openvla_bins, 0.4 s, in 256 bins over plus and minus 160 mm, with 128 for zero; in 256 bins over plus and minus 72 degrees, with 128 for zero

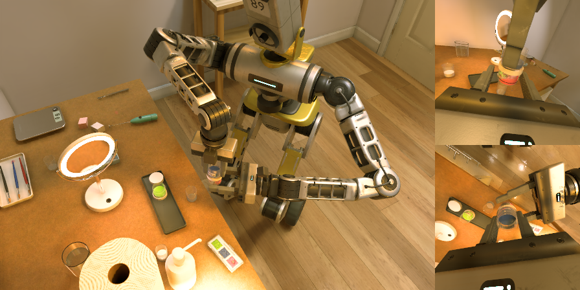R -8 69 1008, 0 67 74, 96 21 -19, 39. L -9 97 1040, -99 -11 9, 14 -74 66, 56. Base. Camera 1706, 0 -67 -75

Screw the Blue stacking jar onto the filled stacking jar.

128 145 148 128 121 120 0 128 128 128 128 128 128 129 128 128 128
